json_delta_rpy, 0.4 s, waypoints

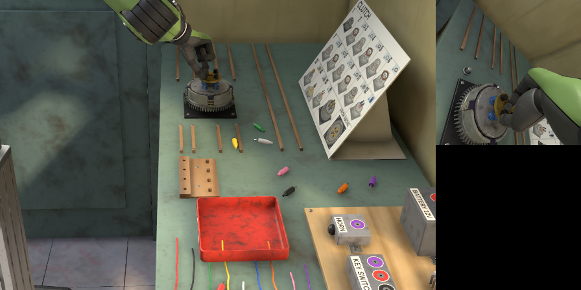R 355 -502 108, -10 -38 -92, 94 -34 4, 0, tips 16 36 124, 16 57 124, 7 45 63, -10 43 56. Base. Camera -1140 -619 814, 85 4 -53, 7 -100 3

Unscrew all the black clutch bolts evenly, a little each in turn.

{"arm": {"position": {"x": 0.5, "y": -0.6, "z": -0.5}, "rotation": {"roll": 0.0, "pitch": 0.0, "yaw": -0.1}, "grip": 0.05, "thumb": {"thumb_x": 0.0, "thumb_y": -3.0, "thumb_z": 0.0}, "index": {"index_x": 0.0, "index_y": 2.0, "index_z": 0.0}, "middle": {"middle_x": -0.1, "middle_y": -0.8, "middle_z": 0.6}, "ring": {"ring_x": 0.0, "ring_y": -0.8, "ring_z": -0.3}}, "base": {"forward": -0.1, "left": 0.0, "turn_left": 0.0}}
